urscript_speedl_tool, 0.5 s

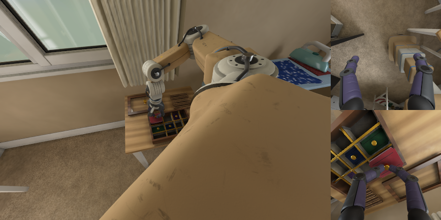R -54 565 369, -5 100 2, -93 -5 35, 6, tips 0 -10 145, 0 13 146. L -419 334 -155, 0 100 0, 53 0 85, 126, tips 0 75 146, 0 -74 147. Base. Head -58 54. Camera 654, 0 81 59, 100 0 0

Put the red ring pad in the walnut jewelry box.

speedl(in_tool([-0.002, -0.003, 0.007, 0.02, -0.01, 0.05]), a=5) # right
rq_move(255) # right
set_thumb([0.000, 0.000, 0.000]) # right
set_index([0.000, 0.000, 0.000]) # right
speedl(in_tool([0.000, 0.000, 0.000, 0.00, 0.00, 0.00]), a=5) # left
rq_move(0) # left
set_thumb([0.000, 0.000, 0.000]) # left
set_index([0.000, 0.000, 0.000]) # left
set_base([0.000, 0.000, 0.000])
set_head([0.00, 0.00])
